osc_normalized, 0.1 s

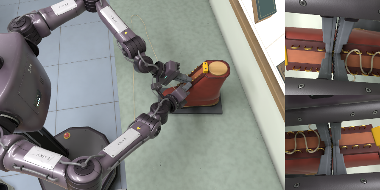R 697 71 196, 61 73 -31, 49 -4 87, 2. L 701 99 195, 87 -9 -49, -49 4 -87, 3. Base. Camera 565 -500 1103, -5 51 -86, 100 -3 -8

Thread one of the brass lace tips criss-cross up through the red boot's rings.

[0.000, 0.000, 0.000, 0.000, 0.000, 0.000, 1.00, 0.000, 0.000, 0.000, 0.000, 0.000, 0.000, 0.67, 0.000, 0.000, 0.000]
